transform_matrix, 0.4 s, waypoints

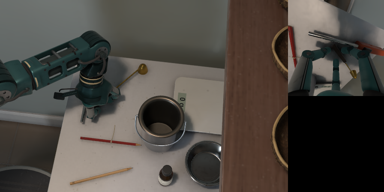R 330 -312 22, 17 -8 -98, 97 -19 18, 34, tips 0 -25 153, 22 13 152, -22 13 152. Camera -213 -483 1183, 44 4 -90, 12 -99 2
matrix: 0.199 0.966 0.165 0.330 0.979 -0.188 -0.077 -0.312 -0.043 0.177 -0.983 0.022; gripper: 0.034; thumb: 0.000 -0.025 0.153; index: 0.022 0.013 0.152; middle: -0.022 0.013 0.152

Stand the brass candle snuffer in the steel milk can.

matrix: 0.198 0.966 0.165 0.330 0.979 -0.187 -0.077 -0.313 -0.044 0.177 -0.983 0.020; gripper: 0.032; thumb: 0.000 -0.021 0.153; index: 0.021 0.012 0.153; middle: -0.021 0.012 0.153
